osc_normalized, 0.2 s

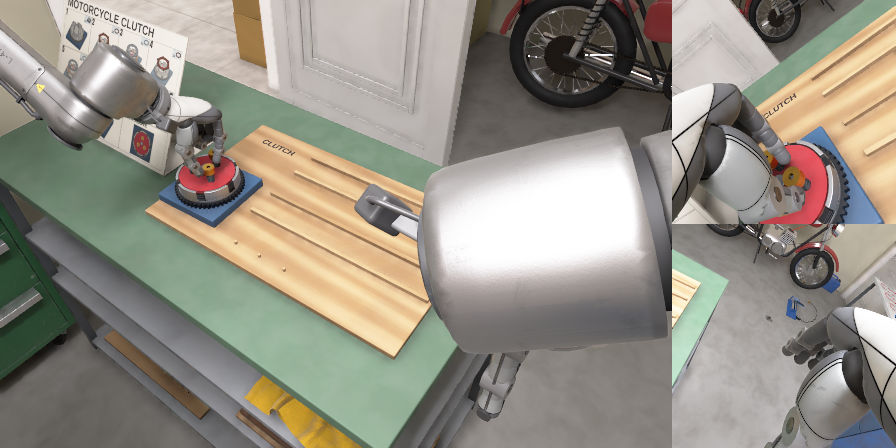R 535 -318 304, 0 0 -100, 100 0 0, 104, tips 9 -10 133, 25 112 135, 7 113 135, -11 113 131. L 570 300 100, 0 0 -100, -96 -26 0, 13, tips 15 -30 134, 16 -72 136, 7 -46 79, -11 -44 71. Camera 283 -392 659, 45 55 -71, 76 -65 -2

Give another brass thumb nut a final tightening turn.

[0.000, 0.000, 0.000, 0.000, 0.000, 0.000, -1.00, 0.000, 0.000, 0.000, 0.000, 0.000, 0.000, 0.000, 0.000, 0.000, 0.000, 0.000, 0.000, -0.003, -0.001, -0.042, 0.000, 0.000, 0.023, 0.75, 0.000, 0.000, 0.000, 0.000, 0.000, 0.000, 0.000, 0.000, 0.000, 0.000, 0.000, 0.000]
